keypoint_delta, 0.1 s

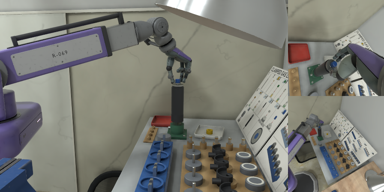R 132 166 1092, 0 100 0, 86 0 52, 32, tips 15 24 122, 24 71 123, 6 71 123, -8 31 78, -18 32 71. Camera 392, 0 21 98, 100 1 0

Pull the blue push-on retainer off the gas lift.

R500500500507500504493499495t500505500i500497500m500495500r500500500l501500500
